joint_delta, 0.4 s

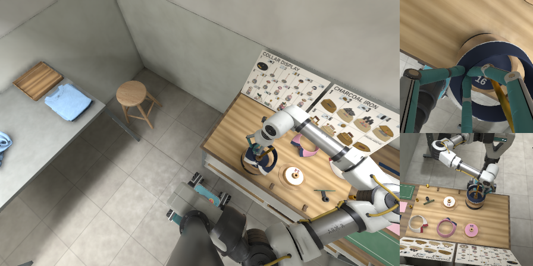R joints 111 36 -105 111 -77 81 -18, 426 -55 183, 0 1 -100, 1 -100 -1, 0, tips 0 -9 199, 3 3 199, -5 4 199. Torso joints 337. Base. Camera 63 26 1037, 29 21 -93, 58 -82 0

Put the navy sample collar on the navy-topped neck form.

R472496470506461460510509t500514495i483489491m516489492 T501 B500500500
